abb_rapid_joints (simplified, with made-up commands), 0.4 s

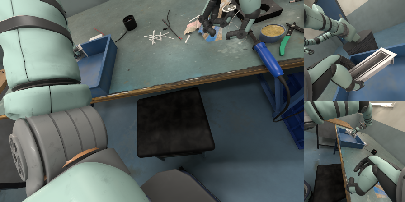R joints 120 20 -54 69 -95 96 144, 474 171 165, -36 -4 -93, -5 100 -2, 10, tips 14 24 91, 14 56 91, 5 36 62. L joints 153 72 117 64 -37 142 -56, 276 622 118, -26 -1 -97, 15 99 -5, 32, tips 12 -16 104, 17 -61 105, 4 -61 105. Torso joints 57. Camera 258 64 356, 17 54 -83, 67 -68 -30
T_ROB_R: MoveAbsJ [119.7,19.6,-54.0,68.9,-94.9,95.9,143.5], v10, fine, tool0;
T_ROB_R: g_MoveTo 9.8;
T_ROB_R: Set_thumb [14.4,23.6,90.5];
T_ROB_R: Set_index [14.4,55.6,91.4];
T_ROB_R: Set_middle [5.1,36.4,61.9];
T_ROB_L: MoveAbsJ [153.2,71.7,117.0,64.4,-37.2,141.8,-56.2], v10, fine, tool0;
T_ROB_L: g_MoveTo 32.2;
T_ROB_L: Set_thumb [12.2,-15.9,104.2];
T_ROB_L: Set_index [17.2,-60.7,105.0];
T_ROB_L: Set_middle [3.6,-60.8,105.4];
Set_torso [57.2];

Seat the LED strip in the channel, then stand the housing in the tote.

T_ROB_R: MoveAbsJ [119.7,19.5,-54.1,68.8,-94.9,95.9,143.5], v10, fine, tool0;
T_ROB_R: g_MoveTo 9.7;
T_ROB_R: Set_thumb [15.0,23.1,90.2];
T_ROB_R: Set_index [15.1,55.6,91.2];
T_ROB_R: Set_middle [5.0,36.5,61.6];
T_ROB_L: MoveAbsJ [150.5,71.1,117.8,66.1,-31.6,136.8,-54.0], v40, fine, tool0;
T_ROB_L: g_MoveTo 17.1;
T_ROB_L: Set_thumb [13.6,-34.8,100.3];
T_ROB_L: Set_index [17.0,-48.9,102.1];
T_ROB_L: Set_middle [3.8,-53.5,103.3];
